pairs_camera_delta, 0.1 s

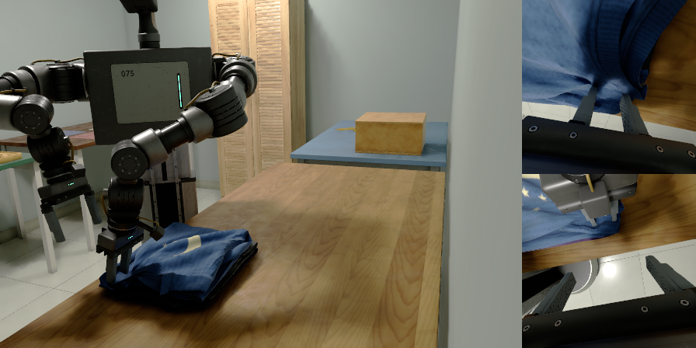R -438 130 1055, 28 95 14, -37 25 -90, 110. L -340 234 1039, -20 92 35, -37 26 -89, 36. Base. Camera 527, -4 -97 -26

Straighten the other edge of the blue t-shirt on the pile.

R: position x=+0 y=+0 z=+0 | L: position x=+0 y=-4 z=-1 rotation rx=-0.1 ry=+0.0 rz=+0.0 | base forward=+0 left=+0 turn_left=+0.0
